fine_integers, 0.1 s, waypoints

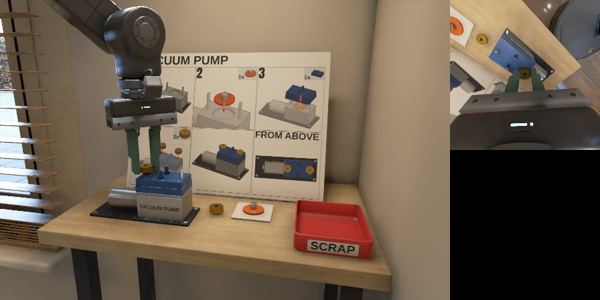R 534 -45 94, 0 0 -100, -99 15 0, 24. Camera 275 -573 273, 62 74 -26, 76 -64 0
53414,-4500,9394,-20459,23832,-55,2427

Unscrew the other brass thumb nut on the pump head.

53426,-4546,9312,-29135,11707,-27,15
